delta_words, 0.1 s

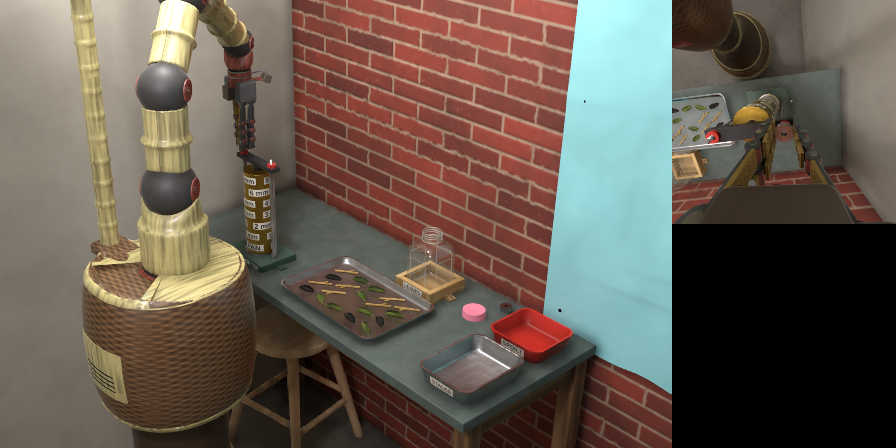R -259 949 2415, 0 100 1, -57 0 82, 27. Base. Camera 2046, 0 45 89, 100 0 0

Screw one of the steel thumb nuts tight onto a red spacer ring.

R right 0 cw 32 close 9 B500500500
